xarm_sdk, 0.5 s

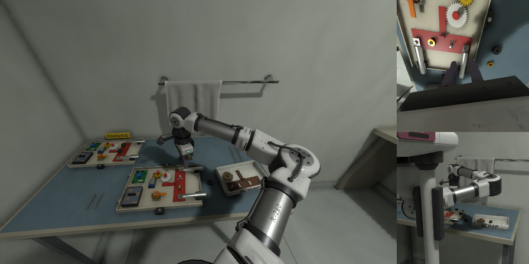R 681 33 73, -1 0 -100, 92 38 -1, 28. Base. Camera 258 -5 520, 83 -5 -56, -6 -100 0
arm.set_servo_cartesian([680.8, 33.1, 73.4, -179.2, 0.0, 112.3])
arm.set_gripper_position(214)
base.move(0.0, 0.0, 0.0)

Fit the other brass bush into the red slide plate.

arm.set_servo_cartesian([775.9, 9.6, 40.8, -179.8, 0.1, 135.6])
base.move(-0.1, 0.1, 0.0)
